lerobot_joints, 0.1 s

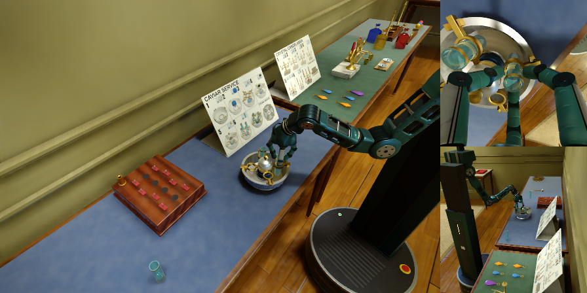R joints 39 18 100 -23 -84 -147, 397 -316 111, 1 -1 -100, -23 97 -1, 31, tips 0 -24 152, 21 12 152, -20 12 153. Torso joints 709. Base. Camera 943 159 788, -38 -65 -66, -84 54 -4
{"j1.pos": 39.4, "j2.pos": 17.7, "j3.pos": 100.3, "j4.pos": -23.1, "j5.pos": -83.9, "j6.pos": -147.0, "grip.pos": 21, "thumb_x.pos": 0.0, "thumb_y.pos": -24.5, "thumb_z.pos": 152.2, "index_x.pos": 20.5, "index_y.pos": 11.8, "index_z.pos": 152.4, "middle_x.pos": -20.3, "middle_y.pos": 11.7, "middle_z.pos": 152.9, "t1.pos": 708.7, "forward.pos": 0.0, "left.pos": 0.0, "turn_left.pos": 0.0}

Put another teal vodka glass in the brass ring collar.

{"j1.pos": 39.4, "j2.pos": 17.7, "j3.pos": 100.3, "j4.pos": -23.1, "j5.pos": -83.9, "j6.pos": -147.0, "grip.pos": 24, "thumb_x.pos": 0.0, "thumb_y.pos": -24.9, "thumb_z.pos": 152.3, "index_x.pos": 21.7, "index_y.pos": 12.8, "index_z.pos": 152.5, "middle_x.pos": -22.2, "middle_y.pos": 12.5, "middle_z.pos": 152.9, "t1.pos": 708.7, "forward.pos": 0.0, "left.pos": 0.0, "turn_left.pos": 0.0}
